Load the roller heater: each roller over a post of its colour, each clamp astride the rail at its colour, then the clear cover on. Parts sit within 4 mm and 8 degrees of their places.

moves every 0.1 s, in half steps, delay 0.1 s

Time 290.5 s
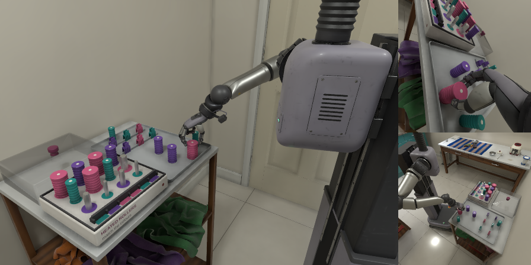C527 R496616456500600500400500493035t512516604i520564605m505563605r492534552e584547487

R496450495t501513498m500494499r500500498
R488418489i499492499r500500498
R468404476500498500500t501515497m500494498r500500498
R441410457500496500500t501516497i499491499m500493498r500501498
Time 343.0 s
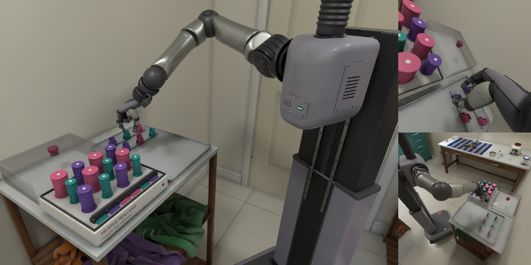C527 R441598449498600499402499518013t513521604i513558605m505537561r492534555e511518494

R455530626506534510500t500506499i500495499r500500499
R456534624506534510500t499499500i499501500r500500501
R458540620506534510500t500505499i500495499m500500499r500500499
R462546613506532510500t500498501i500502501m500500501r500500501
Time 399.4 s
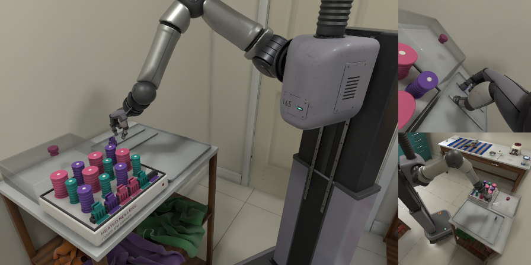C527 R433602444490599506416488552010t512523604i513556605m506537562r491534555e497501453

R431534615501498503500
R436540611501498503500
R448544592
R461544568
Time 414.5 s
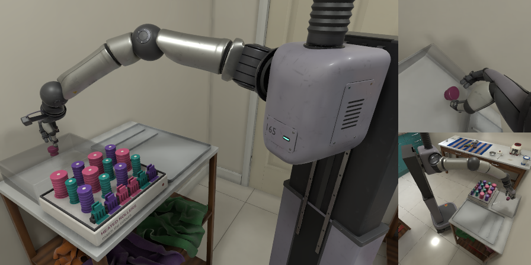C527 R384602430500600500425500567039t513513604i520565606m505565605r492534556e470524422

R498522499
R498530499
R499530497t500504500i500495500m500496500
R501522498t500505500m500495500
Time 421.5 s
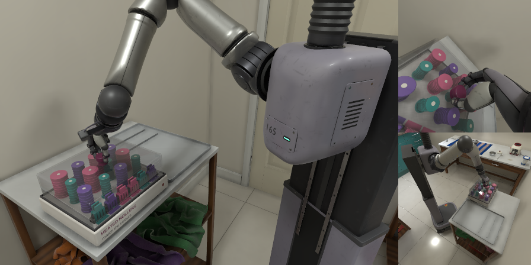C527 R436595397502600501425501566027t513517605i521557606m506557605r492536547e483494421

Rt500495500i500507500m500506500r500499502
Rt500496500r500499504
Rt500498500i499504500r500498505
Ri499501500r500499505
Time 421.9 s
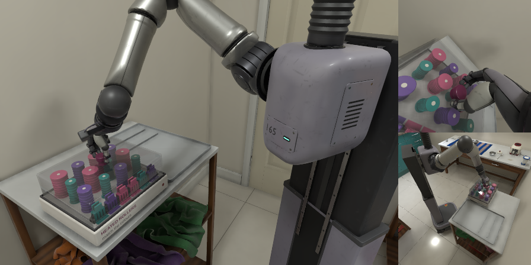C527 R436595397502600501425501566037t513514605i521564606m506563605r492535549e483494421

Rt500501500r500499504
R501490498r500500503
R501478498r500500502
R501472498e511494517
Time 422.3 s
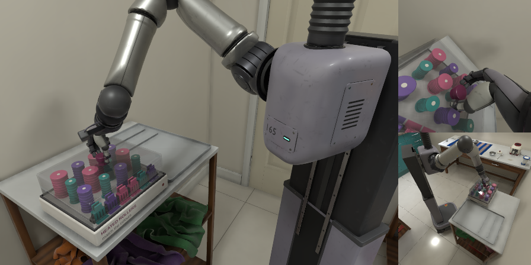C527 R436595397502600501425501566038t513514604i520565606m506564605r492534554e483494421

Re503518545
R503488499e495544568
Re490564578
Re490576578
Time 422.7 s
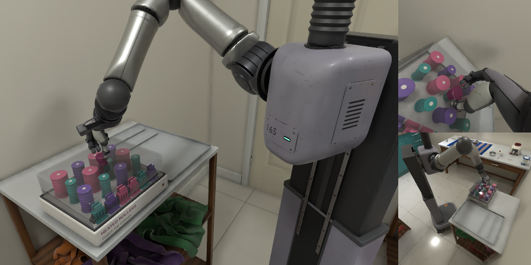C527 R436591397502600501425501566038t513514604i520565606m506564605r492534555e484495426

R501498498e491580572
Re495582565
Re496584554
Re500578547
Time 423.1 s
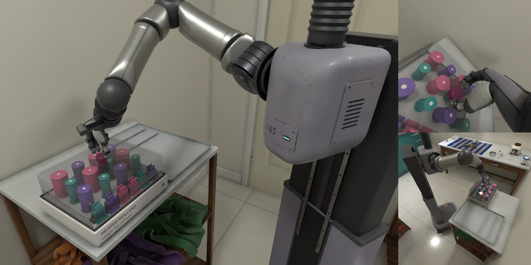C527 R436591397502600501425501566038t513514604i520565606m506564605r492534555e482507438

R504492502t499495500i500505500m500505500e503568540
R506466506t499489500i500511500m500511500e512542536
R515438510e526522541
R538420527t500493500
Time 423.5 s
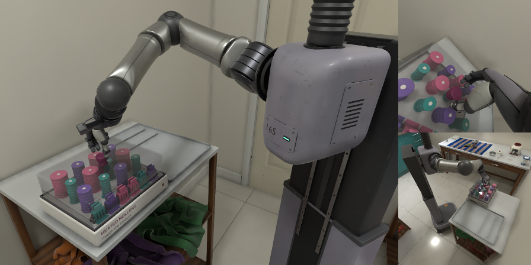C527 R436590397502600501425501566046t513510605i520569606m506569605r492534555e483518445

R562416545
R585426561
R593438568
R583456561
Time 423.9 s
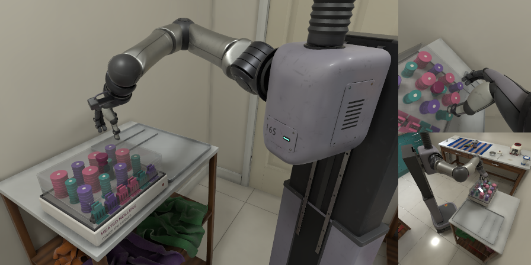C527 R444577403502600501425501566059t512503605i520575606m506575605r492534555e492524456

R569468549e560594541
R554478538e552560530
R539484528e540530519
R527488521e532510517
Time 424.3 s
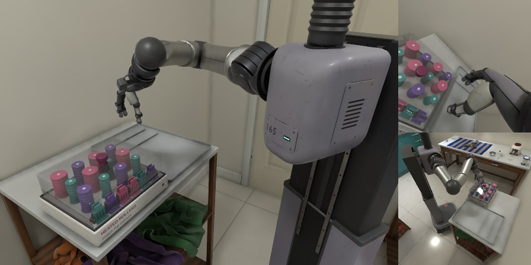C527 R456571412502600500425501566060t512503605i520576606m506575605r492534555e502540465

hold
hold
hold
hold
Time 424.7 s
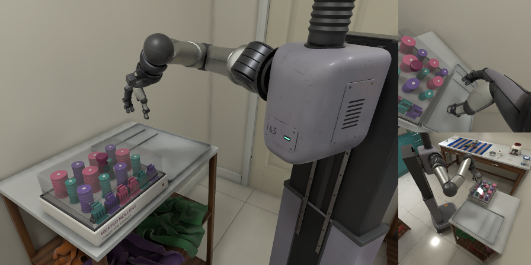C527 R459570415502600501425501566060t512503605i520576606m506575605r492534555e506541467

hold
hold
hold
hold
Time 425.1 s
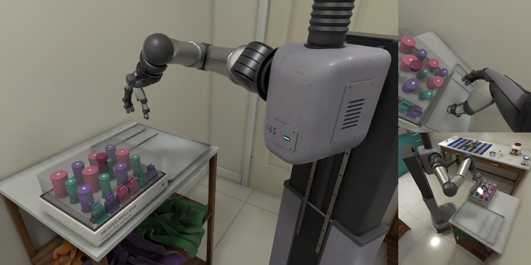C527 R459570415502600501425501566060t512503605i520576606m506575605r492534555e506541467

hold
hold
hold
hold
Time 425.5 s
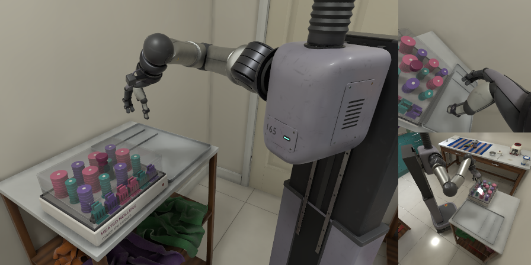C527 R459570415502600501425501566060t512503605i520576606m506575605r492534555e506541467

done
